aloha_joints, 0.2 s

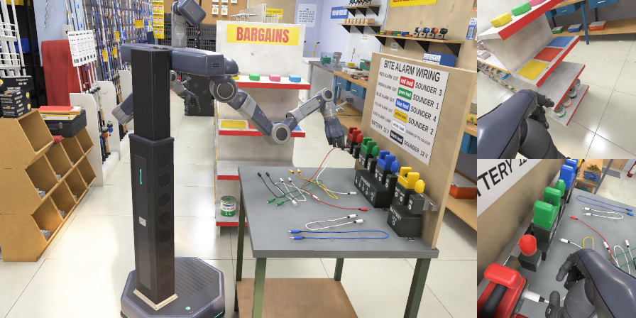R joints 39 54 -23 65 -10 -109 121, 533 -530 151, 44 -10 -89, -71 -65 -27, 8, tips 17 31 106, 18 64 108, 6 43 74, -10 41 66, -21 39 59. L joints 100 46 -77 131 55 -86 29, 375 288 181, 4 -26 -97, -98 -17 0, 72, tips 15 12 123, 15 -106 124, 6 -44 74, -10 -40 66, -21 -39 59. Torso joints 628. Base. Camera -1055 -1277 661, 72 61 -33, 66 -75 5
[1.750, 0.804, -1.349, 2.286, 0.959, -1.495, 0.515, 0.75, 0.015, 0.012, 0.123, 0.015, -0.106, 0.124, 0.006, -0.044, 0.074, -0.010, -0.040, 0.066, -0.021, -0.039, 0.059, 0.674, 0.945, -0.406, 1.131, -0.167, -1.903, 2.104, 0.08, 0.017, 0.031, 0.106, 0.018, 0.064, 0.108, 0.006, 0.043, 0.074, -0.010, 0.041, 0.066, -0.021, 0.039, 0.059, 0.628, 0.000, 0.000, 0.000]

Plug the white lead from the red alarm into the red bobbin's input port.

[1.749, 0.804, -1.349, 2.286, 0.958, -1.495, 0.515, 0.75, 0.015, 0.012, 0.123, 0.016, -0.106, 0.124, 0.006, -0.044, 0.074, -0.010, -0.040, 0.066, -0.022, -0.038, 0.060, 0.772, 0.878, -0.437, 1.259, -0.216, -1.914, 2.010, 0.09, 0.017, 0.030, 0.106, 0.018, 0.063, 0.108, 0.006, 0.044, 0.074, -0.010, 0.041, 0.066, -0.021, 0.039, 0.059, 0.628, 0.000, 0.000, 0.000]
